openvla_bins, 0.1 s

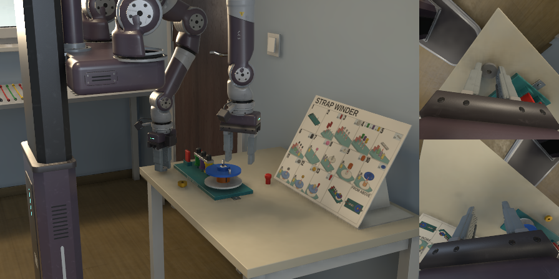R 78 47 1474, -1 96 28, -94 -10 33, 51. L -157 89 1898, 0 96 28, 58 -22 78, 31. Base. Camera 629, 0 -96 -28

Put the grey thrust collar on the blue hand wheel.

128 128 128 128 128 128 138 134 119 120 128 126 127 0 128 128 128
